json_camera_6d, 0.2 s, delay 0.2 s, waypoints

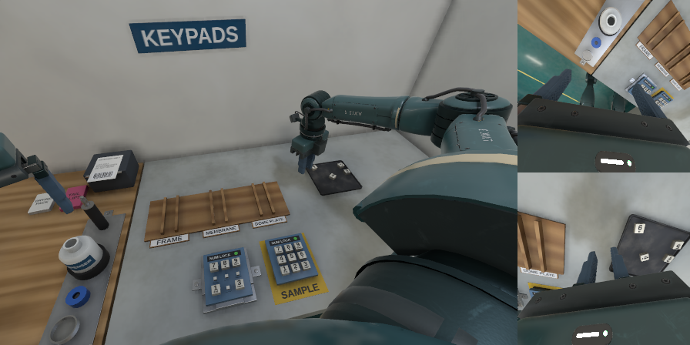R 147 -17 726, 0 74 67, 75 -44 48, 26. L -338 73 318, 0 74 67, 78 -42 46, 110. Base. Head -39 42. Camera 540, 0 -74 -67
{"right": {"position": [0.147, -0.017, 0.726], "rotation": [-0.657, -0.505, 0.560, 0.754, -0.444, 0.484], "gripper": 0.026}, "left": {"position": [-0.338, 0.073, 0.318], "rotation": [-0.625, -0.523, 0.580, 0.781, -0.419, 0.464], "gripper": 0.110}, "base": [0.000, 0.000, 0.000], "head": [-0.674, 0.734]}

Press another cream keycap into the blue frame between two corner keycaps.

{"right": {"position": [0.193, -0.038, 0.789], "rotation": [-0.475, -0.595, 0.649, 0.880, -0.322, 0.349], "gripper": 0.026}, "left": {"position": [-0.338, 0.073, 0.318], "rotation": [-0.625, -0.523, 0.580, 0.781, -0.418, 0.464], "gripper": 0.110}, "base": [0.000, 0.000, 0.001], "head": [-0.674, 0.733]}
